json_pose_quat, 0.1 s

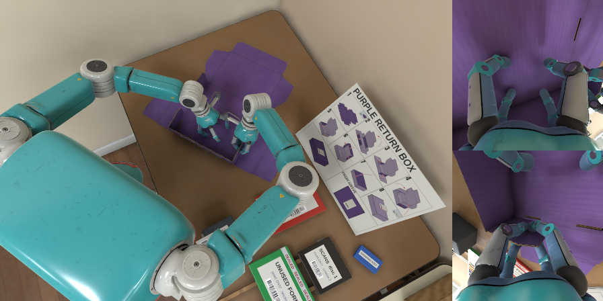R 439 -155 51, -40 -1 -92, 66 -69 -28, 5, tips 0 -9 124, 9 0 123, 0 10 124, -11 0 123. L 460 -38 27, 2 -41 -91, 71 -64 30, 68, tips 0 42 123, 42 0 123, 0 -40 123, -41 0 123. Base. Camera 122 -297 1018, 28 18 -94, 53 -85 -1
{"right": {"position": [0.439, -0.155, 0.051], "rotation": [0.075, -0.901, -0.383, 0.188], "gripper": 0.005, "thumb": [0.000, -0.009, 0.124], "index": [0.009, 0.000, 0.123], "middle": [0.000, 0.010, 0.124], "ring": [-0.011, 0.000, 0.123]}, "left": {"position": [0.460, -0.038, 0.027], "rotation": [0.197, 0.902, 0.378, -0.074], "gripper": 0.068, "thumb": [0.000, 0.042, 0.123], "index": [0.042, 0.000, 0.123], "middle": [0.000, -0.040, 0.123], "ring": [-0.041, 0.000, 0.123]}, "base": [0.000, 0.000, 0.000]}

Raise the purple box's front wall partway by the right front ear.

{"right": {"position": [0.432, -0.155, 0.053], "rotation": [0.069, -0.904, -0.385, 0.170], "gripper": 0.011, "thumb": [0.000, -0.012, 0.124], "index": [0.012, 0.000, 0.123], "middle": [0.000, 0.014, 0.124], "ring": [-0.014, 0.000, 0.123]}, "left": {"position": [0.457, -0.036, 0.013], "rotation": [0.197, 0.900, 0.380, -0.082], "gripper": 0.080, "index": [0.052, 0.000, 0.124], "middle": [0.000, -0.052, 0.125]}}
